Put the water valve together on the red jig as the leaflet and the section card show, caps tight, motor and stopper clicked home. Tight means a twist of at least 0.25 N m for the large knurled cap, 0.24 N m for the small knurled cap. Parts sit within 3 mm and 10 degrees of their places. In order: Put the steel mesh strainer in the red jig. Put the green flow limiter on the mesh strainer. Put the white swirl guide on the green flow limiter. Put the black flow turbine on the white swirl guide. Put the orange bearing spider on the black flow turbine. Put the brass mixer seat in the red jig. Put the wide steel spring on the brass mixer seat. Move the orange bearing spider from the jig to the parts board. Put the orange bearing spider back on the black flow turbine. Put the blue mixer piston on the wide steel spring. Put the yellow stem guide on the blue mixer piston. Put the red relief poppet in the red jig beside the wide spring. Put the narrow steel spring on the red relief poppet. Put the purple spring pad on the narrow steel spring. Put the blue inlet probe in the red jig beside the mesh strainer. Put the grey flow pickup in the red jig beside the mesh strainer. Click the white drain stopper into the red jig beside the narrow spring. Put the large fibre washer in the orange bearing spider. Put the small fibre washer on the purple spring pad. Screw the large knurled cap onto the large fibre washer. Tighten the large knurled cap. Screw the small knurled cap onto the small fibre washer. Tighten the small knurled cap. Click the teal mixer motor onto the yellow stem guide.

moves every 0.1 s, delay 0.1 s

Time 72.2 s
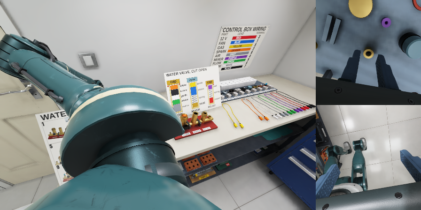C538 R589548186499600499533500406110e552498120 L418627378500600500589500546030e420522321 E571538

L500509500
L500505500
L500503500
hold
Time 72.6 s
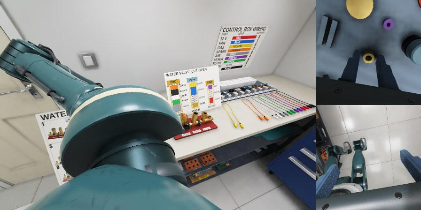C538 R589548186499600499533500406110e552498120 L418630378500600500589500546030e420525322 E571538

hold
L500500500500500500481
hold
hold
hold
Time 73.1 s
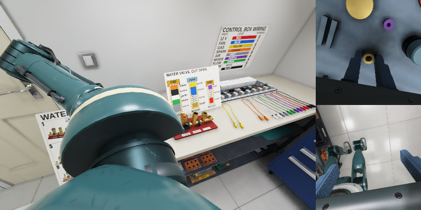C538 R589548186499600499533500406110e552498120 L418630378500600500589500546020e420525322 E571538

hold
hold
L500495500
L503490501
L517487503500499500500
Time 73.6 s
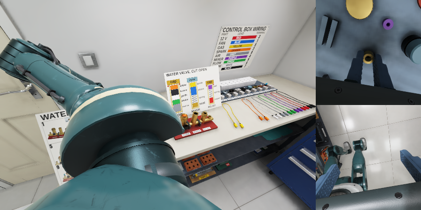C538 R589548186499600499533500406110e552498120 L418629378500600500589500546018e420525322 E571538

L533487506500498500500
L545486507500495500500
L549483507500492500500e515483512
L550481505499491500500
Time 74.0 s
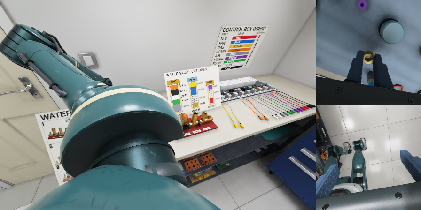C538 R589548186499600499533500406110e552498120 L433623381500600500586500551018e424518325 E571538

L550480504499490500500
L550481503500490500500
L551481502500490500500
L551481501500491500500
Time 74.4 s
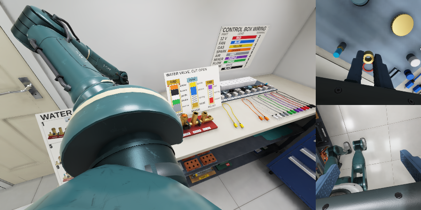C538 R589547186499600499533500406110e552498120 L455615382499600500578500563018e432510330 E571538

L550481499500491500500
L550482498499490500500e514494510
L551483497499490499500
L551484496500490500500
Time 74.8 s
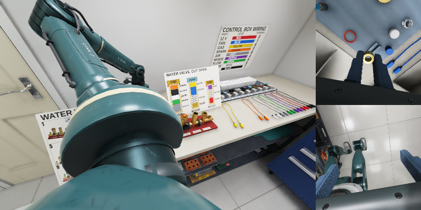C538 R589548186500600499533500406110e552498121 L476607382499600500568501573018e439506335 E571538

L551485494500491500500
L551487493500491500500
L552489492500490500500
L552491491500490500500
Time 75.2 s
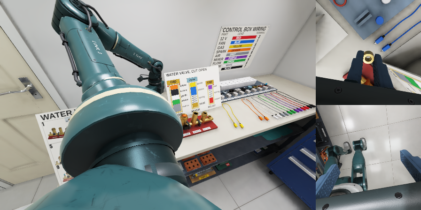C538 R589548186499600499533500406110e552498121 L499601380499600500557500582018e447505340 E571538

L552492490500491500500
L553494489500491500500
L552497489500491500500
L547499489500493499500
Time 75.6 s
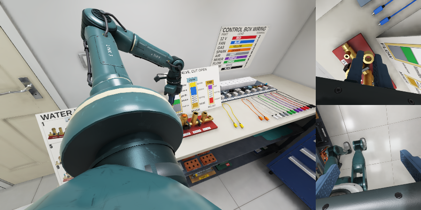C538 R589548186499600499533500406110e552498120 L521598375499600500545501589018e457510349 E571538

L542501490500496499500e516537520
L537501490501497499500e516545519
L530502493e516536514
L524503494e521508507
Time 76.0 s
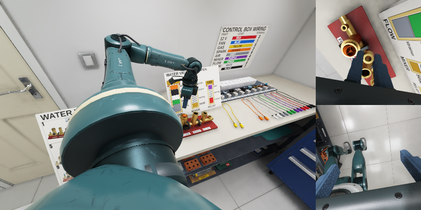C538 R589548186499600499533500406110e552498120 L538599371500600500539500592018e465525357 E571538

L523503493e525481501
L524503492e531472498
L525505492499500500500
L523506493
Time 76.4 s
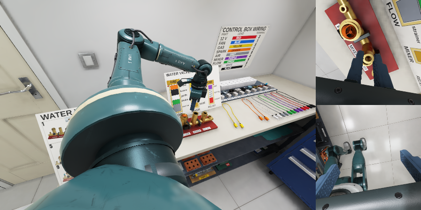C538 R589548186499600499533500406110e552498121 L548601368499600501539500592018e476522359 E571538

L514504496
hold
hold
hold
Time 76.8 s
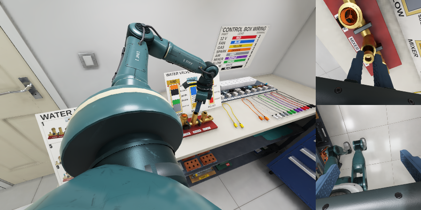C538 R589547186499600499533500406110e552498120 L553602367500600500538500592018e484518358 E571538

L498503500
L497506500
L497507500
L499508500
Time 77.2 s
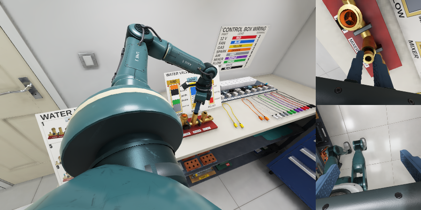C538 R589547186499600499533500406110e552498120 L552603367500600500539500592018e483519358 E571538

L500509500
L500509500
hold
L499502500
